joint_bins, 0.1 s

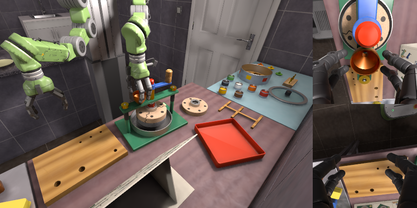R joints 45 -18 78 52 59 -147 -69, 374 -487 171, 0 0 -100, 12 99 0, 90, tips 18 -54 147, 18 51 147, -18 51 147, -18 -51 147. L joints -37 53 11 43 129 136 -20, 566 -168 213, 0 0 -100, 99 -10 0, 67, tips 18 41 147, 18 -42 146, -18 -42 146, -18 42 147. Torso joints 818. Base. Camera 1055 -492 590, -61 53 -59, 65 76 1

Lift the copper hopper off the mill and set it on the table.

128 128 128 128 128 128 128 170 128 128 128 128 125 128 128 125 128 128 131 128 128 128 128 128 128 128 128 137 128 128 128 128 128 128 128 128 128 128 128 128 128 128 128 128
